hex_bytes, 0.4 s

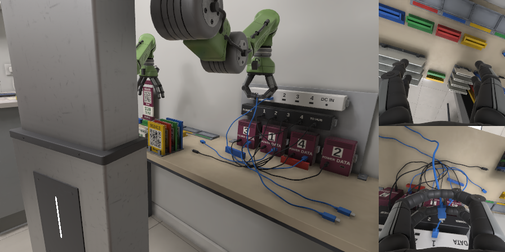R 250 119 831, 0 100 2, -87 -1 49, 0, tips 19 -6 129, 18 3 129, -18 13 130, -18 -15 130. L -207 159 1203, 0 100 2, 89 1 -46, 126, tips 18 74 147, 18 -74 147, -18 -74 147, -18 74 147. Base. Camera 367, 1 26 97, 100 -2 0

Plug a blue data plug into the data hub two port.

57F59987E74A7D1A88FFF800800800800800800800800800800800800802805800800800800000800800800800800800800800800800800800800800800
